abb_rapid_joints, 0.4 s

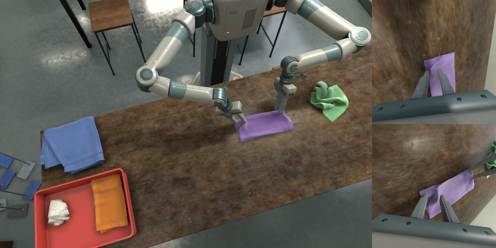R joints 84 52 -97 118 -101 49 -85, 581 -136 44, 23 48 -84, 38 76 53, 38. L joints 83 36 -96 127 -129 79 4, 576 93 41, 46 -14 -88, 88 0 47, 30. Torso joints 736. Base. Camera 1034 -522 1238, -40 8 -91, 27 96 -4
T_ROB_R: MoveAbsJ [84.4,51.6,-97.0,118.1,-100.6,49.3,-85.4], vmax, fine, tool0;
T_ROB_R: g_MoveTo 38.3;
T_ROB_L: MoveAbsJ [83.3,35.9,-96.4,127.4,-129.4,78.9,4.4], vmax, fine, tool0;
T_ROB_L: g_MoveTo 30.3;
Set_torso [735.7];
Set_base [0.0,0.0,0.0];

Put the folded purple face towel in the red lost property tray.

T_ROB_R: MoveAbsJ [84.4,51.4,-97.0,118.1,-100.7,49.3,-85.1], vmax, fine, tool0;
T_ROB_L: MoveAbsJ [83.2,36.3,-96.5,127.4,-129.4,78.6,4.0], vmax, fine, tool0;
